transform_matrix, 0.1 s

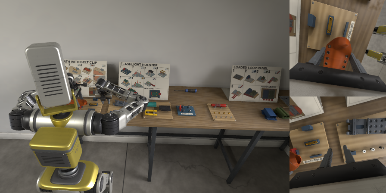R 457 -98 74, 30 1 -95, 2 -100 0, 35. L 451 95 67, 0 -18 -98, -100 -3 0, 76. Base. Camera -570 -392 916, 80 0 -60, 3 -100 4
right matrix: 0.953 0.023 0.302 0.457 0.021 -1.000 0.009 -0.098 0.302 -0.002 -0.953 0.074; gripper: 0.035
left matrix: 0.025 -1.000 0.004 0.451 -0.983 -0.025 -0.181 0.095 0.181 0.000 -0.983 0.067; gripper: 0.076
base: 0.000 0.000 0.000

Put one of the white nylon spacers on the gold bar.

right matrix: 0.960 0.023 0.279 0.440 0.023 -1.000 0.004 -0.146 0.279 0.002 -0.960 0.070; gripper: 0.029
left matrix: 0.025 -1.000 0.008 0.460 -0.985 -0.026 -0.173 0.044 0.173 -0.004 -0.985 0.064; gripper: 0.066
